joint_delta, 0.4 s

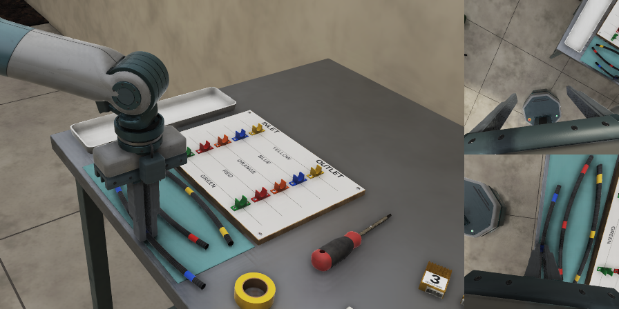R joints 85 -14 96 100 97 83 41, 549 -499 15, 0 -1 -100, 79 -61 0, 9. L joints 106 3 -88 74 -75 97 -107, 616 -84 267, 0 0 -100, 0 -100 0, 128. Torso joints 696. Camera -42 -796 600, 80 22 -55, 29 -95 5

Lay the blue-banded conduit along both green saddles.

R536500474502459528503497 L500500500500500500500500
